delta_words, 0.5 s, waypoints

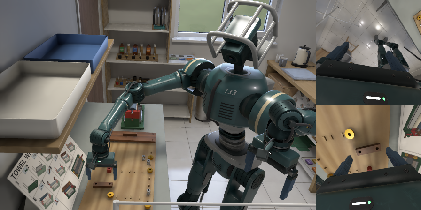R -206 823 870, 0 100 0, -100 0 -4, 99. L 322 517 555, 0 100 0, -53 0 85, 110. Base. Camera 887, 2 47 88, 100 -4 0

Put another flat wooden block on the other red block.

R left 1 down 40 away 1 tipaway 0 L right 0 B500500500
